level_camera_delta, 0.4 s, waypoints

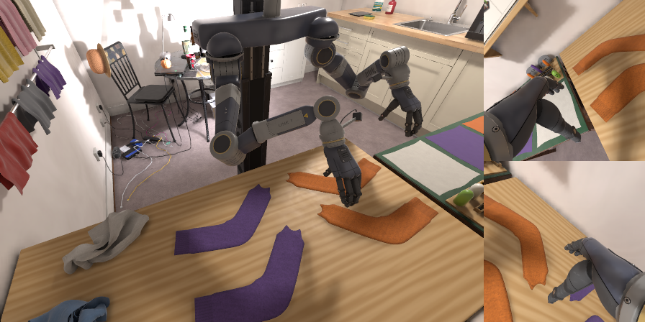R 278 517 448, 0 100 0, 42 0 -91, 96, tips 15 -12 123, 21 106 124, 4 106 125, -13 107 122, -28 104 102. L 559 484 715, 0 100 0, -44 0 90, 96, tips 15 12 123, 21 -106 124, 4 -106 125, -13 -107 122, -28 -104 102. Base. Camera 1449, -2 67 74, 100 3 0

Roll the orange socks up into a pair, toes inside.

R501502501t500502501i500498501m500498500r500498500l500499501 L501502492500500500500t500498501i500501500m500502500r500502500l500501501 B500500500
